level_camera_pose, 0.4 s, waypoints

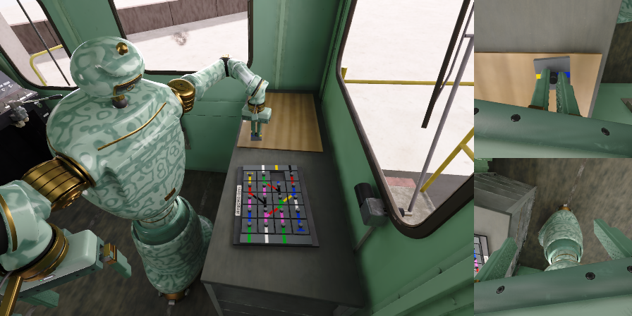R -279 412 124, 0 100 1, -93 1 -37, 110. L 55 584 762, 1 100 -1, -93 1 37, 11. Base. Camera 662, -3 69 72, 100 5 0
R430603281500600501407501463110 L514646440501600499407501537011 B500500500

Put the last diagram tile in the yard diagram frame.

L520646422500600499401500483000
